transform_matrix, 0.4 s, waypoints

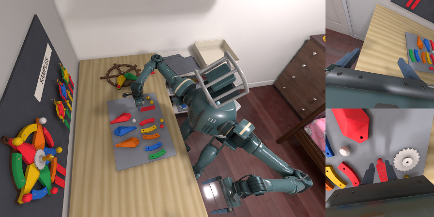R 269 -415 50, -1 1 -100, -45 -89 -1, 30. L 413 294 213, 63 -45 -64, -49 -86 13, 110. Base. Camera 699 227 1077, -43 -41 -81, -73 68 5
right matrix: 0.895 -0.446 -0.007 0.269 -0.446 -0.895 0.011 -0.415 -0.012 -0.007 -1.000 0.050; gripper: 0.030
left matrix: 0.609 -0.488 0.625 0.413 -0.234 -0.864 -0.446 0.294 0.758 0.125 -0.640 0.213; gripper: 0.110
base: 0.000 0.000 0.000

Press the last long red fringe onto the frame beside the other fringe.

right matrix: 0.897 -0.443 -0.006 0.269 -0.443 -0.897 0.012 -0.415 -0.011 -0.008 -1.000 0.023
left matrix: 0.609 -0.488 0.625 0.413 -0.235 -0.864 -0.446 0.294 0.758 0.125 -0.640 0.213
